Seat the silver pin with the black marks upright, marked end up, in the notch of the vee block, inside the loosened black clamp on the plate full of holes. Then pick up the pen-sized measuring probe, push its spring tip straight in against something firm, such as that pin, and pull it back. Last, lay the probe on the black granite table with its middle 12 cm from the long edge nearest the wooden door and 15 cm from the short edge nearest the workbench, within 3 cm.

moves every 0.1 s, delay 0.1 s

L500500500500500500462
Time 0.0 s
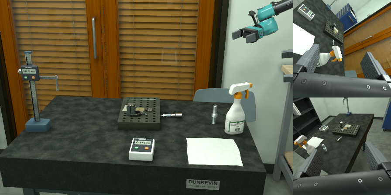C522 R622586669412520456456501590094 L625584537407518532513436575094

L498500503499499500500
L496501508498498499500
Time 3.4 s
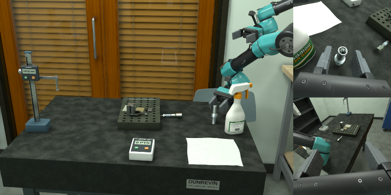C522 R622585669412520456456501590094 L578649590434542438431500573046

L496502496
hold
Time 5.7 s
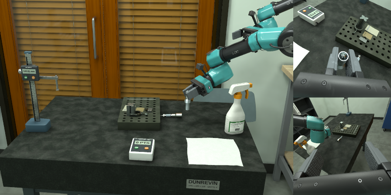C522 R622585669412520456456501590094 L542632589414543471468501595019

L448502501500520501500
L450502502500519500500
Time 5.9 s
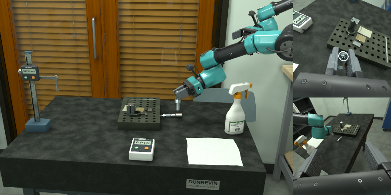C522 R622585669412520456456501590094 L531633589411542484483500598019

L450502502501519500500
L450502502501520500500
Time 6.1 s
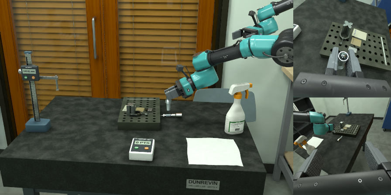C522 R622585669412520456456501590094 L520633590410543496496500600019

L457502501500517500500
L465501501500514500500
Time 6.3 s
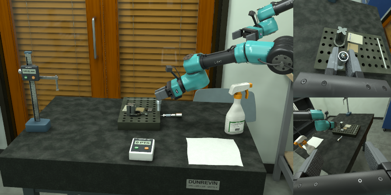C522 R622585669412520456456501590094 L510633590410543509510500600019

L471501501501512500500
L478501500501509501500
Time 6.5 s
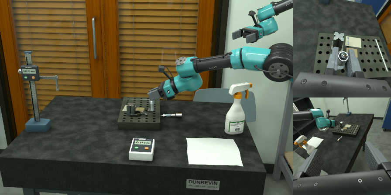C522 R622585669412520456456501590094 L503634591412543517519500598019

L486499500501506501500
L493499500
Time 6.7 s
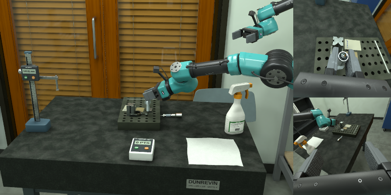C522 R622585669412520456456501590094 L499634591412543522525500597019

L498500500500501500500
hold
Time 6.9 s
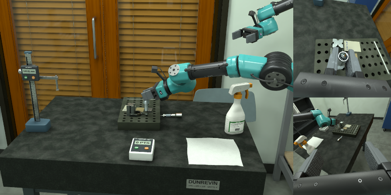C522 R622585669412520456456501590094 L498633591413543524526500597019

hold
L496501500
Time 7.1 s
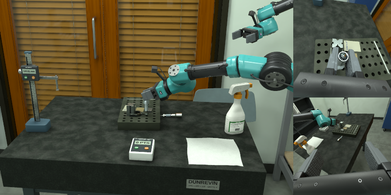C522 R622585669412520456456501590094 L498633591413543524526500596019

L491502500
L483503500
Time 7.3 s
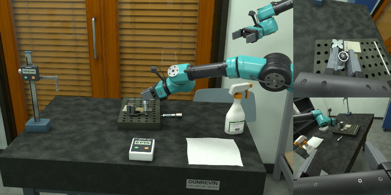C522 R622585669412520456456501590094 L497634591413543524526500597019

L478502501
L479503502
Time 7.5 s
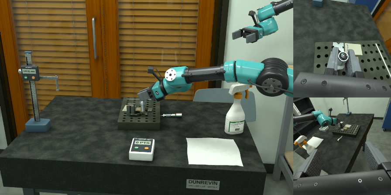C522 R622585669412520456456501590094 L493634591413543523526500597019

L482501502
L486501501
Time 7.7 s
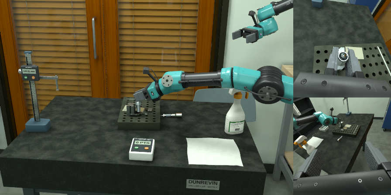C522 R622585669412520456456501590094 L488635591413543524526500597019

L491501501
L496502501
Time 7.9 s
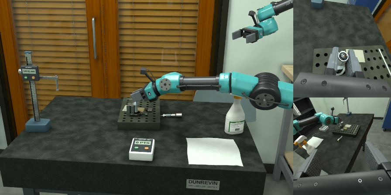C522 R622586669412520456456501590094 L486635592413543524526500597019

L499503500
L499502500
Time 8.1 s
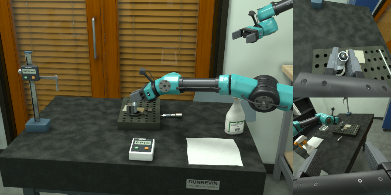C522 R622585669412520456456501590094 L485636592413543524526500597019

hold
hold
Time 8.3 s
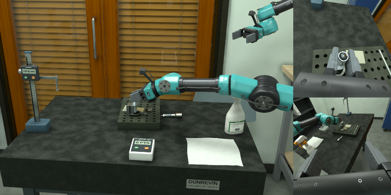C522 R622585669412520456456501590094 L485636592413542524526500597019

L500503500
L500504500
L500504500500500500500
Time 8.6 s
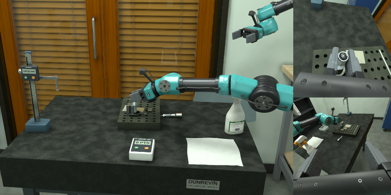C522 R622585669412520456456501590094 L485636592413542524526500597019

hold
hold
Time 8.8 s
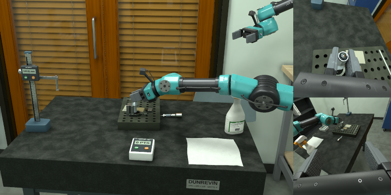C522 R622585669412520456456501590094 L485636592412542524526500597019

L500503500500500499531
L500501500
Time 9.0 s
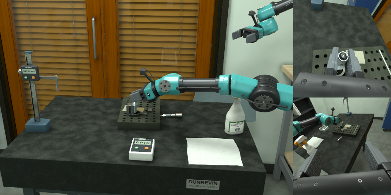C522 R622585669412520456456501590094 L485636592412542524526500597019

L505498498
L513494496
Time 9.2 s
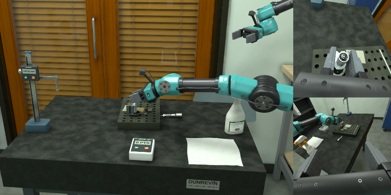C522 R622585669412520456456501590094 L485636592413542524526500597032

L524491493
L535491493
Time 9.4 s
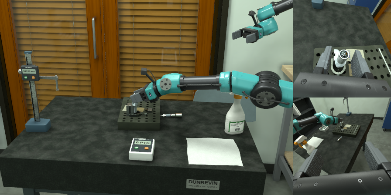C522 R622585669412520456455501590094 L488635591412542524526500597050

L543496500499499496500
L548507509498497492500
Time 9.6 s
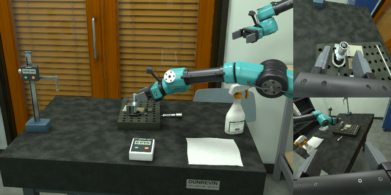C522 R622585669412520456455501590094 L495633589412542524526500596050

L549516516497495489500
L549519519497494488500
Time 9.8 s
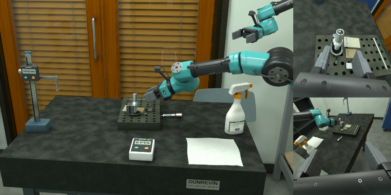C522 R622586669412520456455501590094 L505634591414546522525499597050

L547521520497494488500
L548521521497494487500
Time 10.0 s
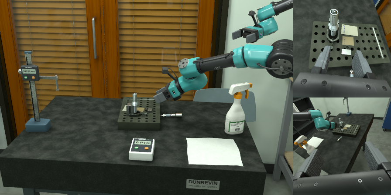C522 R621586669412520456455501590094 L515638595418554518521499598050

L544520519498495488500
L540517518498496489500
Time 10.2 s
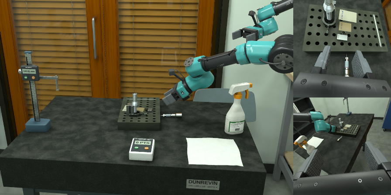C522 R622585669412520456455501590094 L525643599422561513516499599050

L530513513498496492500
L518509508499498495500
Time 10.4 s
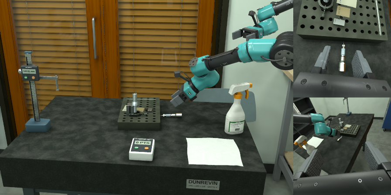C522 R622585669412520456455501590094 L534646603427567510513499599050

L509505504499499497500
hold
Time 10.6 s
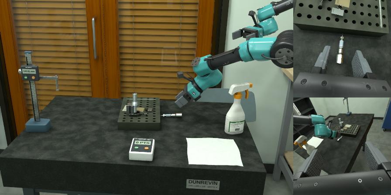C522 R622585669412520456456501590094 L538648605429570508512500599050

hold
hold
